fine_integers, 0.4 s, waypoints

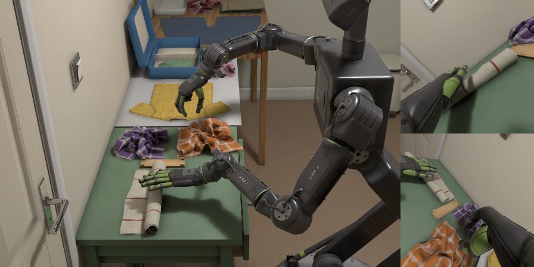R 517 -225 934, 1 0 -100, 94 34 1, 35, tips 15 22 124, 24 71 125, 6 72 125, -10 40 66, -21 39 60. L 578 87 790, 47 1 -88, -88 -1 -47, 30, tips 56 -104 74, 27 -143 97, 4 -153 102, -18 -145 97, -40 -123 85. Base. Camera 398 1498 1828, 4 -87 -50, -100 -3 -3
51651,-22491,93406,17970,25637,70,3463,1531,2198,12421,2361,7147,12537,648,7174,12529,-981,4010,6612,-2120,3888,5968,57768,8714,78978,-19579,19329,-4835,2978,5597,-10354,7419,2685,-14333,9697,421,-15331,10189,-1772,-14489,9723,-4011,-12253,8546,0,0,0

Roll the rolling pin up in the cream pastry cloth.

51665,-22480,93414,17967,25634,65,3446,1520,2144,12422,2364,7210,12554,653,7199,12516,-988,4015,6588,-2135,3935,5927,54628,8637,78834,-19593,19355,-4772,3015,5602,-10355,7409,2692,-14329,9702,432,-15323,10192,-1777,-14424,9783,-4011,-12209,8581,-7,17,-2
